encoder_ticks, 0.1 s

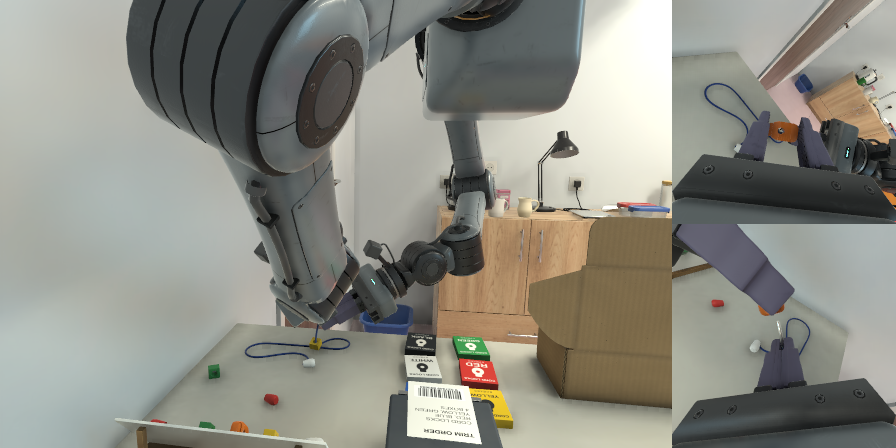R joints -17 25 -75 107 55 -13 154, 250 -3 69, 83 31 -46, 52 -73 44, 4. L joints 47 56 -117 118 15 2 -109, 268 41 120, 22 -88 -41, -73 -43 53, 38. Torso joints 536. Base. Camera 104 740 380, 17 -97 -18, -99 -17 0
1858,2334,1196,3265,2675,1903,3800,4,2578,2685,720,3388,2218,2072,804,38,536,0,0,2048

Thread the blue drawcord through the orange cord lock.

1859,2334,1196,3265,2674,1903,3800,0,2574,2678,721,3384,2222,2069,804,28,536,0,0,2048
